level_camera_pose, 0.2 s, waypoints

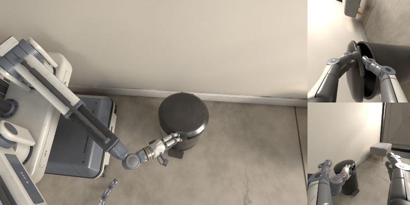R -139 716 -56, 81 7 58, 58 4 -81, 126, tips 0 -75 146, 12 74 147, -12 74 147. L 37 972 198, 81 38 45, -27 92 -29, 5, tips 0 13 145, 12 -6 145, -12 -12 145. Camera 1375, -7 93 36, 100 8 0
R465679236581507558558504419126t500500500i500500500m500500500 L509743299581538545473592471005t500500500i500500500m500500500

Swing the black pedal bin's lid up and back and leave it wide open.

L510731303578544544475587457000t500492496i500504498m500505498
